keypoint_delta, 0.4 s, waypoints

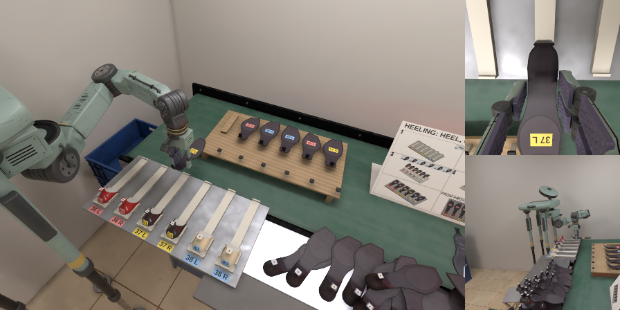R -158 648 614, 0 100 1, -91 0 42, 37. Base. Camera 783, 2 70 71, 100 -3 0

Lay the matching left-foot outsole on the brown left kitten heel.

R456525413493499500504499495 B500500500
